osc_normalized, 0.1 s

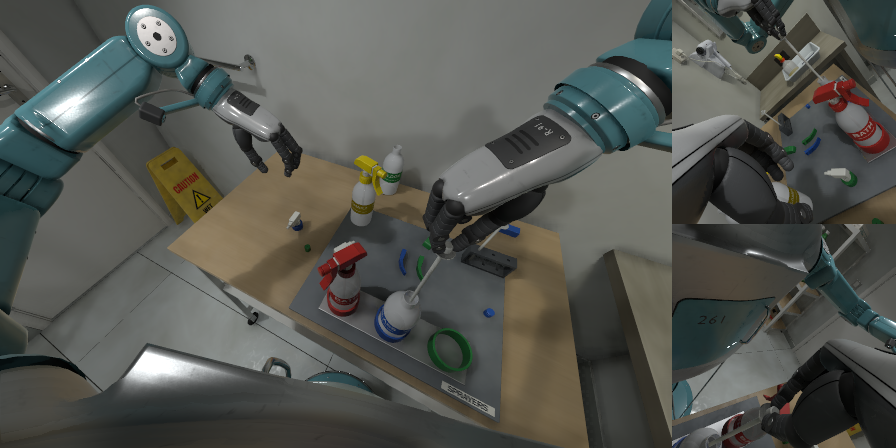R 292 -82 1185, 0 1 -100, -31 95 1, 1, tips 17 34 124, 17 56 125, 6 45 63. L 454 201 1123, 7 -11 -99, 5 99 -10, 38, tips 16 -21 124, 21 -73 125, 4 -73 125. Base. Camera 128 15 1398, 61 12 -78, 20 -98 0

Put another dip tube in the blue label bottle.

[0.000, 0.000, -0.115, 0.000, 0.000, 0.000, 1.00, 0.000, 0.000, 0.000, 0.000, 0.000, 0.000, 0.000, 0.000, 0.000, 0.000, 0.000, 0.000, 0.000, 0.000, 0.000, 0.21, 0.000, 0.000, 0.000, 0.000, 0.000, 0.000, 0.000, 0.000, 0.000, 0.000, 0.000, 0.000]
